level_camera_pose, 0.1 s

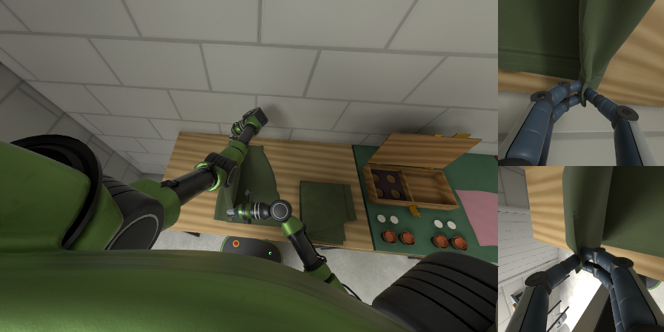R -72 747 163, -55 83 12, 83 55 7, 0, tips 0 -8 144, 12 6 146, -12 6 146. L -67 814 596, -16 97 16, -98 -15 -9, 1, tips 0 12 146, 12 -6 146, -12 -6 146. Base. Camera 911, 0 89 46, 100 0 0
R482687291445583512583555507000t500500500i500500500m500500500 L483703399484597516402485491001t500500500i500500500m500500500 B500500500

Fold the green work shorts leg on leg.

R482687291445583512584554507000t500529480i500476487m500477487 L483703399483597516402485491000t500466478i500525486m500526485 B509468515
